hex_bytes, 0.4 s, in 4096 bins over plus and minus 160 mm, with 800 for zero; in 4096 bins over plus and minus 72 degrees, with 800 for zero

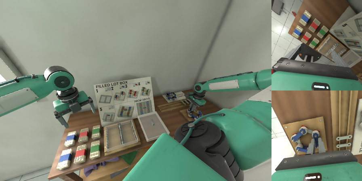R 450 542 509, 1 100 0, -28 1 96, 12. L -260 353 277, 0 100 0, 73 0 69, 110. Base. Camera 588, 0 58 82, 100 0 0

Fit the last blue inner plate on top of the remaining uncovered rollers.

800800800800800800CAF800800800800800800000800800800
